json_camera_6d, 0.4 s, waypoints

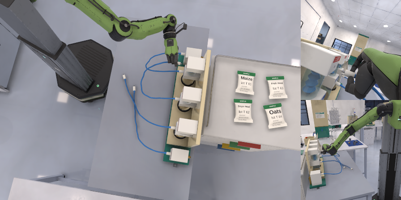R 135 -181 1321, 21 81 55, -12 58 -81, 3, tips 17 33 106, 18 57 109, 7 45 63, -10 44 56. Base. Camera 1533, -1 -22 -97
{"arm": {"position": [0.135, -0.181, 1.321], "rotation": [0.971, -0.106, -0.216, -0.117, 0.575, -0.810], "gripper": 0.003, "thumb": [0.017, 0.033, 0.106], "index": [0.018, 0.057, 0.109], "middle": [0.007, 0.045, 0.063], "ring": [-0.010, 0.044, 0.056]}, "base": [0.000, 0.000, 0.000]}

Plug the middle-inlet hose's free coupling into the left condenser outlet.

{"arm": {"position": [0.134, -0.180, 1.322], "rotation": [0.971, -0.106, -0.215, -0.116, 0.576, -0.809], "gripper": 0.000, "thumb": [0.017, 0.040, 0.102], "index": [0.022, 0.044, 0.100], "middle": [0.007, 0.045, 0.063], "ring": [-0.010, 0.044, 0.055]}, "base": [0.000, 0.000, 0.001]}
